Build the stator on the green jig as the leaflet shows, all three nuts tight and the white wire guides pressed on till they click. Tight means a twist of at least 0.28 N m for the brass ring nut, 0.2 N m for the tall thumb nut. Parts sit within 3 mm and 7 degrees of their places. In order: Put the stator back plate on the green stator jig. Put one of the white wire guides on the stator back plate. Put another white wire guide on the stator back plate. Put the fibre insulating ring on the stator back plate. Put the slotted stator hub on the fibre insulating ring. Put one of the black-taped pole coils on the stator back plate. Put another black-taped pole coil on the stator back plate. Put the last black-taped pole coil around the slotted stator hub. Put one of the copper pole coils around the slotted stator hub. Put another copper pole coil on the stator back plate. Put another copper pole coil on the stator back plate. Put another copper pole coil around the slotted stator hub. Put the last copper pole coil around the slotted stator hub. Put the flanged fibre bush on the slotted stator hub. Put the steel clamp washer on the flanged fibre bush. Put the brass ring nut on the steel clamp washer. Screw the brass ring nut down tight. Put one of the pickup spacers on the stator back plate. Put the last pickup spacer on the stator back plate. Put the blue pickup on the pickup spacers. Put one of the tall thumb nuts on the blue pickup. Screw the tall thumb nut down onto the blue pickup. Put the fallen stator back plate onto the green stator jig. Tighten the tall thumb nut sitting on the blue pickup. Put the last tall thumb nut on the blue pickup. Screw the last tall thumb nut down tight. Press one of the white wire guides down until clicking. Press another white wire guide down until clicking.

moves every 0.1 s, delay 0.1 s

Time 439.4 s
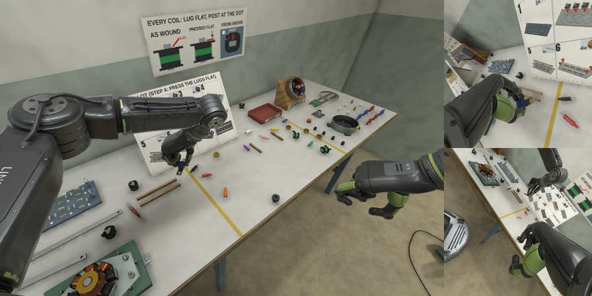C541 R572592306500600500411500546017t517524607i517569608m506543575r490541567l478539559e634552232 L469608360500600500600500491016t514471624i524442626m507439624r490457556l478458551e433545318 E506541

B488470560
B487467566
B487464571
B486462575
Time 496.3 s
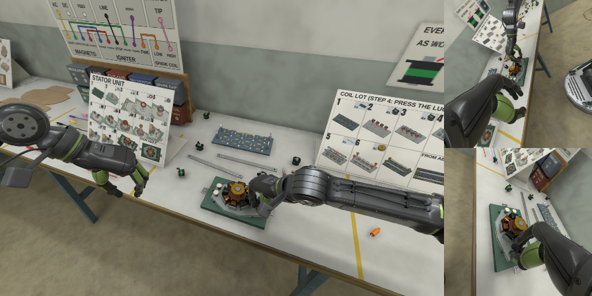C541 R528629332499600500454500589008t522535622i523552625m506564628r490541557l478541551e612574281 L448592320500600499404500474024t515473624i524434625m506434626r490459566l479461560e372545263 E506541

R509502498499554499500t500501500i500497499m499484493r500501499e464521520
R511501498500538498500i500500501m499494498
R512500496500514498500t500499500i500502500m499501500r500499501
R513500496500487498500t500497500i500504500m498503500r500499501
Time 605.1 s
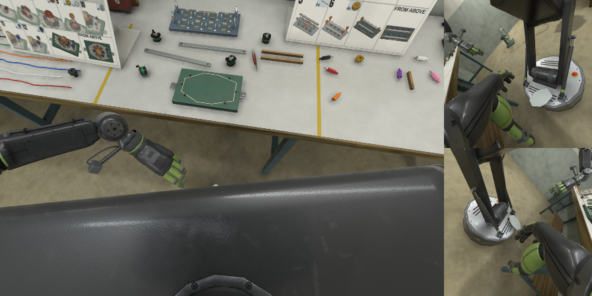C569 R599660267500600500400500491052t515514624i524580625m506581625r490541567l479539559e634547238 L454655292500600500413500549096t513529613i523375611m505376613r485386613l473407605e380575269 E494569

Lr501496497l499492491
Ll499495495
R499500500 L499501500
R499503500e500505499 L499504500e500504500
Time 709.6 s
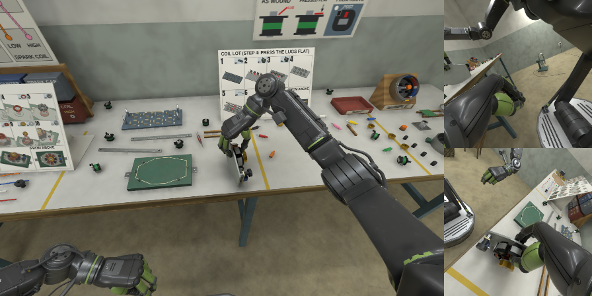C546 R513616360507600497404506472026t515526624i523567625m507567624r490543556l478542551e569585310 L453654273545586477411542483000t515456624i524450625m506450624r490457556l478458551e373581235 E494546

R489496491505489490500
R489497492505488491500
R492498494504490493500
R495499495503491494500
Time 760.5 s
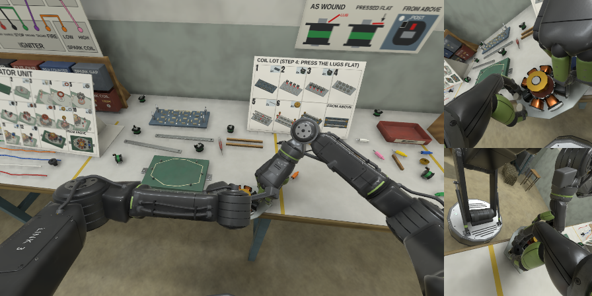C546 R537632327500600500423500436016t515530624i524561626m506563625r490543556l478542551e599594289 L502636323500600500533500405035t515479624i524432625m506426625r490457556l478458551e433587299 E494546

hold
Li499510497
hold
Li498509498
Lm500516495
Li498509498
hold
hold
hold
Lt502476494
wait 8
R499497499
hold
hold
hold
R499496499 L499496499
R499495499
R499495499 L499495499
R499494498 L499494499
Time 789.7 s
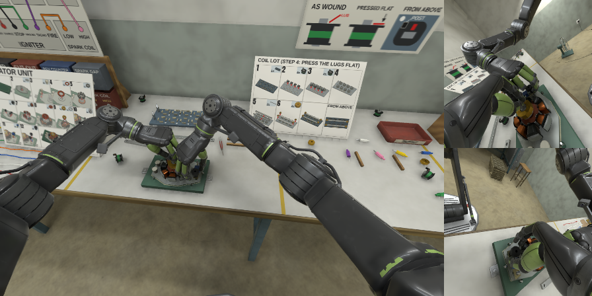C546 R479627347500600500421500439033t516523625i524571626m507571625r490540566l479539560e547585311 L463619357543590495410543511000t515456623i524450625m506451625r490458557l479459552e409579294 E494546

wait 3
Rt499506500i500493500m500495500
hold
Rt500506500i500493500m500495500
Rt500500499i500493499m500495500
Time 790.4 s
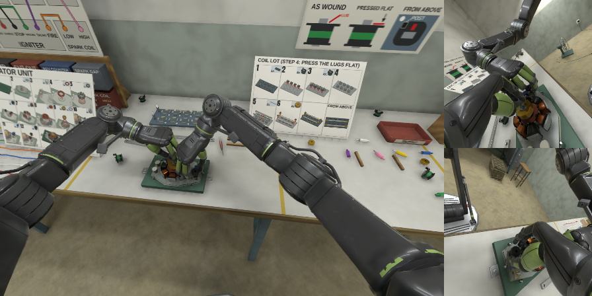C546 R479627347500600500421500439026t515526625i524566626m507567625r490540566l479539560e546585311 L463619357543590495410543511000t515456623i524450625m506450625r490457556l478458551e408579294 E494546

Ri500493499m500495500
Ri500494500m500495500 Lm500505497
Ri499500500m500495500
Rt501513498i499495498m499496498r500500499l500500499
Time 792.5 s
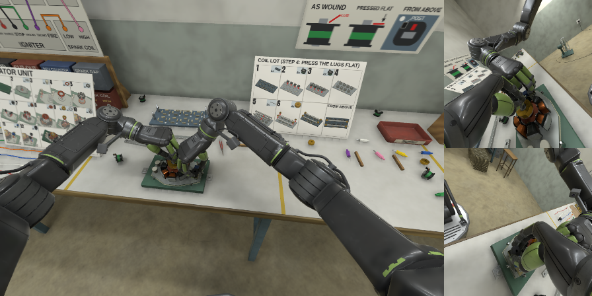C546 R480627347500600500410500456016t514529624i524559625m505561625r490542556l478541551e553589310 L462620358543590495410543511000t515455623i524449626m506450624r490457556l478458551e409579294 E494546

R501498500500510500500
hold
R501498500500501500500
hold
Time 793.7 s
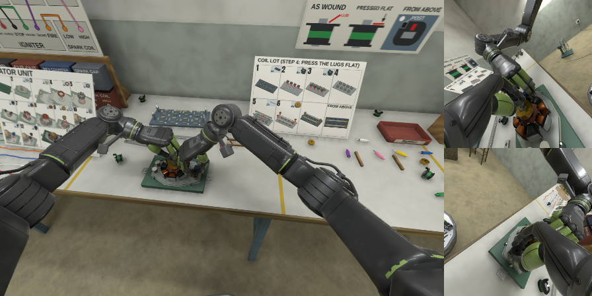C546 R479627347500600499402500482016t514529624i524559625m505561625r490543556l478542551e558593307 L463620357543590495410543511000t515455623i524449626m506450624r490457556l478458551e409579294 E494546

R501498500501514500500
R501498500500510501500
hold
R501498500500501500500
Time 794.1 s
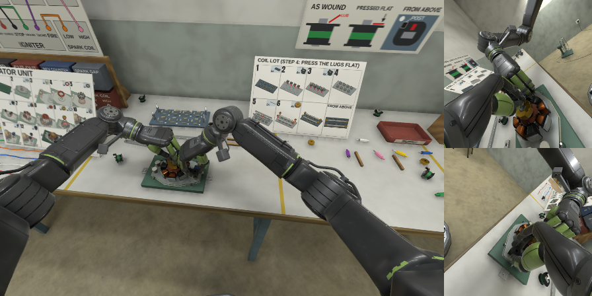C546 R479627348500600500400500495016t514529624i524559625m505561625r490543556l478542551e560595306 L463620357543590495410543511000t515455623i524449626m506450625r490457556l478458551e409579294 E494546

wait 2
Rt502522493i497487495m500489495
Rt501508498i499496498m500496498
Rt500499500i500501500m500501500
Rt500497500i500503500m500503500
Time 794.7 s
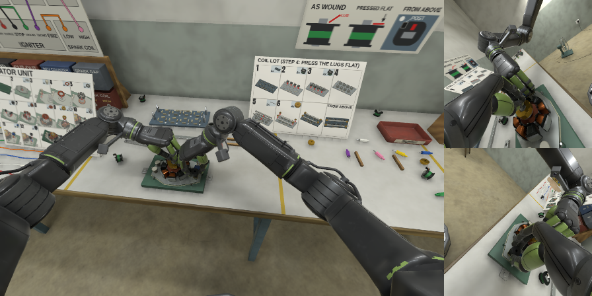C546 R479627348500600500400500496018t515528624i525560625m505562625r490543556l478542551e560595306 L463620357543590495410543511000t515455623i524449626m506450625r490457556l478458551e409579294 E494546

Rt500496500i500504500m500505500
Rt500493500i500511500m500508500r500498504l501498503
Rt500497500i499510500m501506500l500499503
Ri499505500r500498506l500499504
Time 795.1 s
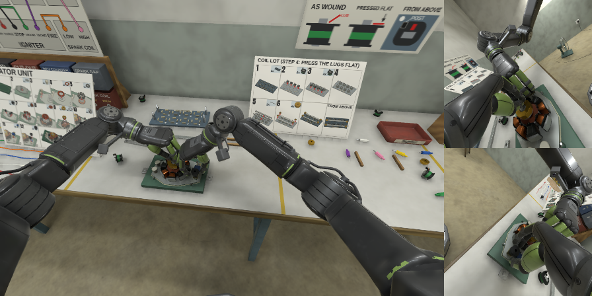C546 R479626348500600500400500496032t515522624i525569625m505569625r490542558l478541553e560595306 L463620357543590495410543511000t516455623i524449626m506450624r490457556l478458551e409579294 E494546

Rm501501500l500499502
Rr500500504l500500502
R501499499t500501500r500500502l500500502
Rr500500502
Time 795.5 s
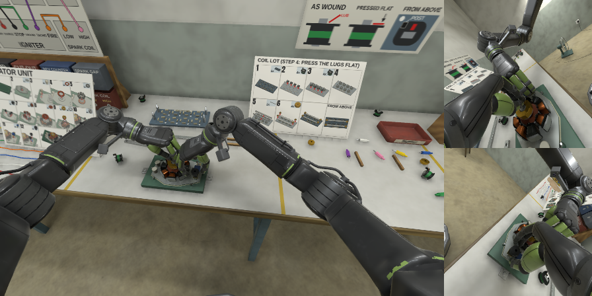C546 R479627348500600500400500496034t515522624i524571625m506570625r490541563l478540556e560595306 L463620357543590495410543511000t516455623i524449626m506450624r490457556l478458551e409579294 E494546

Rr500500502l500500502
hold
Rl501500501
Rr500499501
Rl501499501
hold
R500500499
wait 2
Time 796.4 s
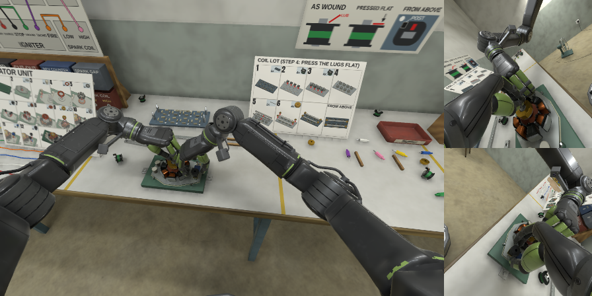C546 R479627348500600500400500496033t515523624i524571625m506570625r490540567l479539559e560595306 L463620357543590495410543511000t515455623i524449626m506450624r490457556l478458551e409579294 E494546

hold
R501498499
R501497499
hold
R500499500
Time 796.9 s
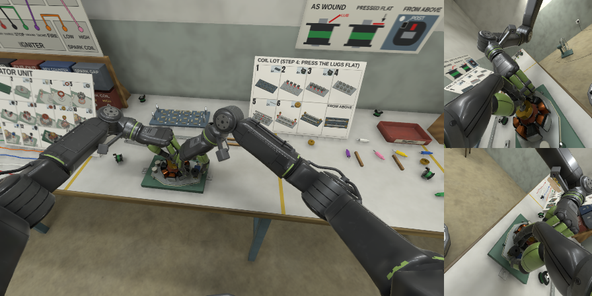C546 R479626348500600500400500496033t515523624i524571625m506570625r490540567l479539559e560595306 L463620357543590495410543511000t515455623i524449626m506450624r490457556l478458551e409579294 E494546

Rt500504500i500495500m500495500
hold
Rt500504500i500495500m500495500
Rt500503500i500495500m500495500
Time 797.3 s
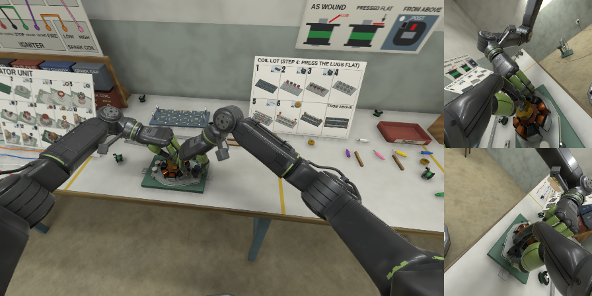C546 R479626348500600500400500496025t515526624i524567625m506566625r490540567l479539559e560594306 L463620357543590495410543511000t515455623i524449626m506450624r490457556l478458551e409579294 E494546

Rt500498500i500495500m500495500
Rt500498500i500495500m500495500
Ri500495500m500500499
Rt501506499i499498499m500498499r500500499
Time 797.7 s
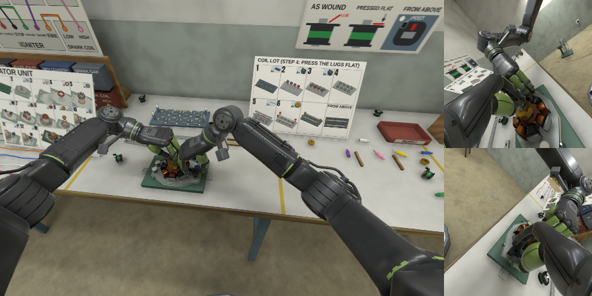C546 R479626348500600500400500496022t515525624i524561626m506562626r490540567l479539559e560594306 L463620357543590495410543511000t516455623i524449626m506450625r490457556l478458551e409579294 E494546

Rt501512498i499496498m500495498r500500497l500500498
Rt501513497i499495498
Ri499494498m499494498r500500497l501500497
R501499499500503500500i499493498r500500497
R501499499500521500500r500500497l501501498
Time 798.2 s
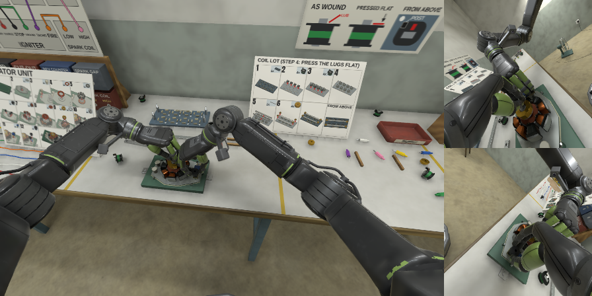C546 R479626348500600500400500496018t515528624i524561625m506561625r490540563l479540557e560594306 L463620357543590495410543511000t516455623i524449626m506450625r490457556l478458551e409579294 E494546

R501499500500539500500r500500497l500500498
R501498500500530500500t501512497m500494497r500500497l500500498
R501499500500511501500t502513497i499493498m500493497l500500498
R501499500500502500500t502511497r500501497l500501498
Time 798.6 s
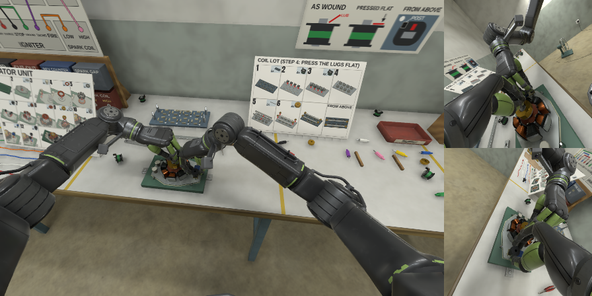C546 R479626348500600500406500534018t514528624i524561625m506561625r490539560l479540554e564599303 L463620357543590495410543511000t515455623i524449626m506450625r490457556l478458551e409579294 E494546

Rt502511498i499494498m500494498l500501498
hold
R501499499500502500500r500501499l500501499
R501499499500520500500
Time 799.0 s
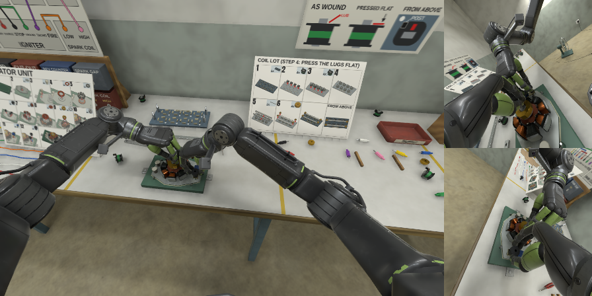C546 R479626348500600500407500536018t515528624i524561625m506561625r490540557l479541552e564599303 L463620357543590495410543511000t515455623i524449626m506450625r490457556l478458551e409579294 E494546

R501499499500539500500
R501499499500531501500t501512497m500493497r499502499
R501499499500512501500t501513497i498493498m500492497
Rt501511497m500493497
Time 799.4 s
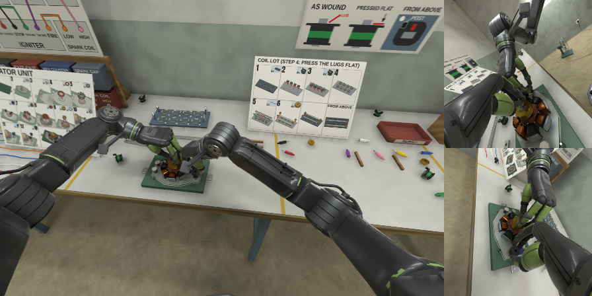C546 R479626348500600500427500569018t515528624i524561625m506561625r490542556l478542551e562603300 L463620357543590495410543511000t515455623i524449626m506450625r490457556l478458551e409579294 E494546

Ri498494498
R501499499500502499500
R501500499500517499500i499494498
R501500499500533500500
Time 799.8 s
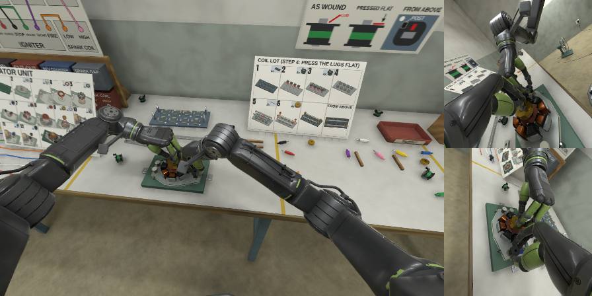C546 R479626348500600500430500571018t515528624i523561625m507561625r490543556l478542551e562603300 L463620357543590495410543511000t516455623i524449626m506450625r490457556l478458551e409579294 E494546

R501499499500527500500i499493498
R501499499500511500500t502513497m499492497
Rt502512497m499493497
Rt502511497i499494498
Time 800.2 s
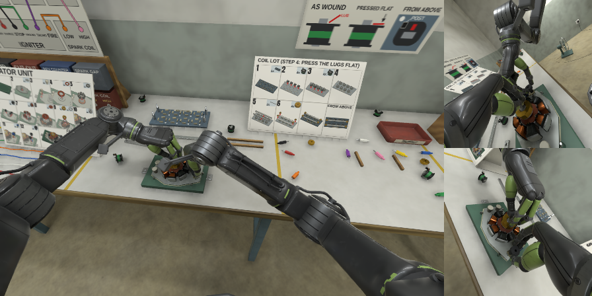C546 R479626348500600500457500590018t514528624i524561625m506561625r490543556l478542551e556605298 L463620357543590495410543511000t516454623i524449626m506450625r490457556l478458551e409579294 E494546

Rt501509498i499495499m500495498
Rt500503499i500498499m500498499
R501498499t500499500i500501500m500501500
R500498499t500497500i500503500m500503500
R499498499500498500500t500495500i500505500m500504500
R499498499500482500500t500494500i500508500m500509500r500498503l500500502
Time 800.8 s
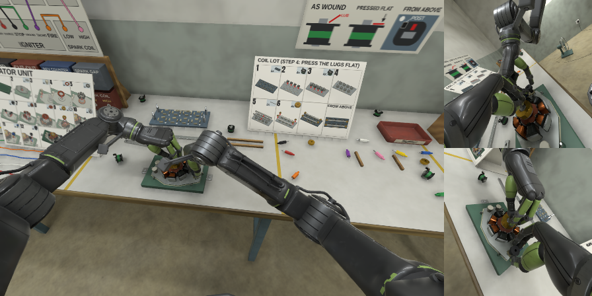C546 R479626348500600500457500590022t515526624i524563626m506563625r490543556l478542551e556605298 L463620357543590495410543511000t516455623i524449626m506450625r490457556l478458551e409579294 E494546

R500499500500463500500t500498500m500507500r500498506l500499503
R501499500500454500500m500504500r500498506l500499503
R501498499501453501500r500500502l501498505
R501498498500452501500r500500502
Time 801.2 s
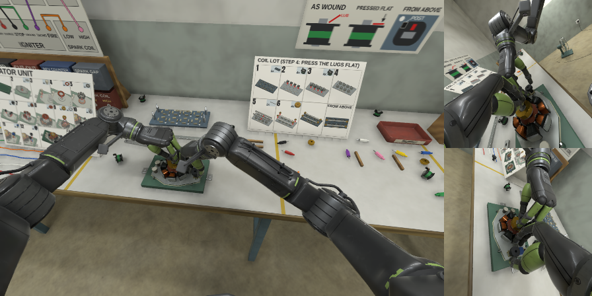C546 R479626348501600499422501562033t515522624i524571626m506571625r490540561l478541554e562601301 L463620357543590495410543511000t516455623i524449626m506451624r490457556l478458551e409579294 E494546

R499497497500452501500m501502500r500500502l501499504 Lm500503498
R499498499500451500500m501502500l500500502
R499498498500454501500r500500502
R500498499500471501500r500500502l500500501
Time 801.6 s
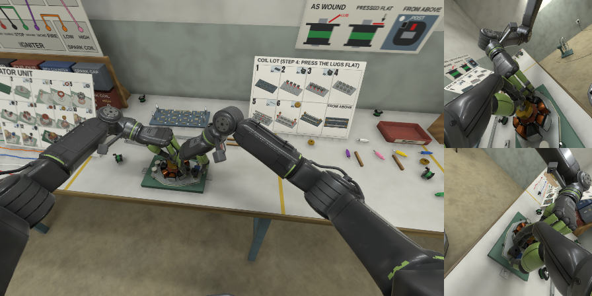C546 R479626348501600500400501493033t515522624i524571626m506570625r490540564l479539559e560593307 L463620357543590495410543511000t516454623i524449626m506450624r490457556l478458551e408579294 E494546

R501498500500487500500r500500502
R501499499500479500500
R500500497501465500500
R498500496501474500500
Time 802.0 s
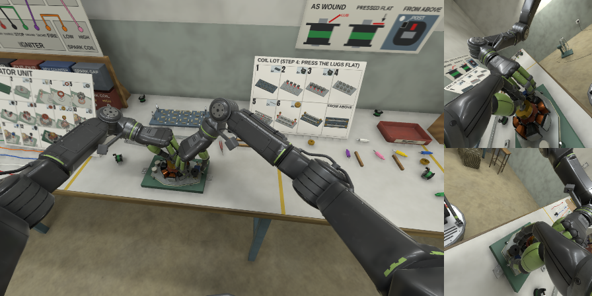C546 R480626348500600499410499457034t515522624i524571626m507571625r490540566l479539559e553587310 L462620357543590495410543511000t516454623i524449626m506451624r490457556l478458551e408579293 E494546

R496500497t500504500i499494500m500496500l500500501
Rt500505500m500495500
R501500499500501498500i500494500m500495500
Rt500499500i500494500m500495500
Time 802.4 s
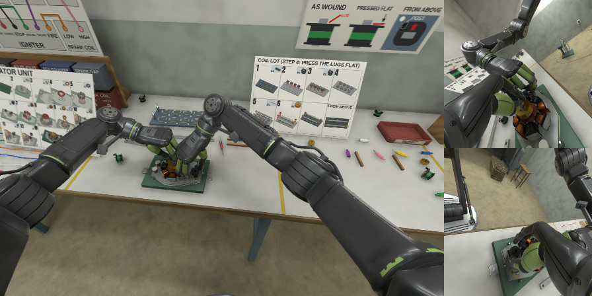C546 R480626348498600500422499438027t515525624i523566626m507568625r490540566l479539560e547584312 L463620357543590495411544511000t516454623i524448626m506451624r490457556l478458551e409579294 E494546

R500500499i500494500m500495500
Ri500494500m500495500
Ri500499499m500495500
Rt501504500i500497499m499499500
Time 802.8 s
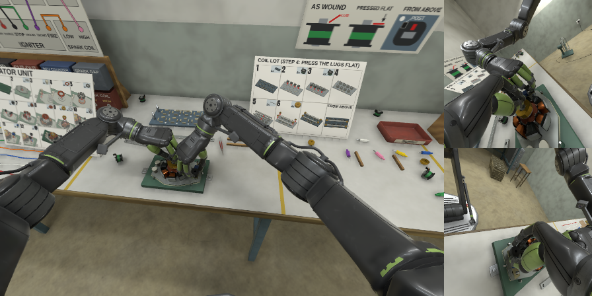C546 R479626347499600500421499438022t515524624i524561626m507562625r490540566l479539560e547584312 L463620357543590495410543511000t516454623i524448626m506451624r490457556l478458551e409579294 E494546

Rt501511498i499494498m499497498r500500498l500501498
Rt502516496i498491497m499494496r500500497l500500497
Rt501517495i498490496m500492496r500500497l501500497
R501499500500503499500i498489497m500492497r500500497l501500498
R501499501500521499500r500500497l501501498
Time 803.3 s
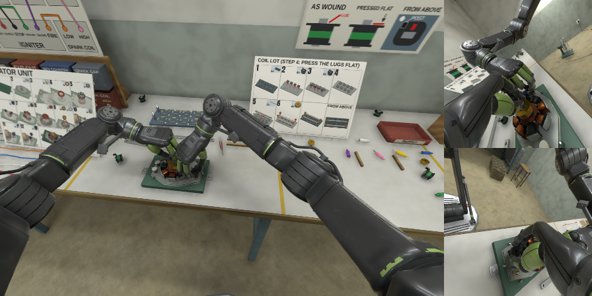C546 R479626347499600500422499438018t515527624i524559625m506561625r490540563l479539557e547584312 L463620357543590495410543511000t516454623i524448626m506451624r490457556l478458551e409579294 E494546

R501499501500540499500t501517496i498490497r500500497l500500498
R501498502499533500500r500500497l500500498
R501499501
R501499501500503500500t504517495r500501497l500501498
